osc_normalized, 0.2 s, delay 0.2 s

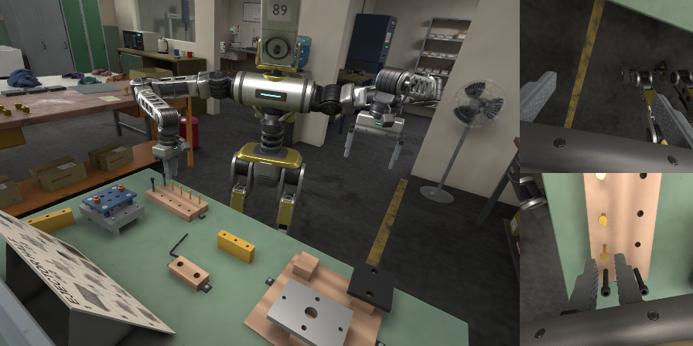R 345 -288 99, 0 0 -100, 99 -15 0, 20. L 365 340 292, 0 0 -100, -26 -97 0, 110. Base. Camera 1112 176 590, -87 -16 -47, -23 97 9

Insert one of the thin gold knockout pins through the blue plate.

[0.005, -0.007, -0.001, 0.000, 0.000, 0.000, 0.63, 0.000, 0.000, 0.000, 0.000, 0.000, 0.000, -1.00, 0.000, 0.000, 0.000]
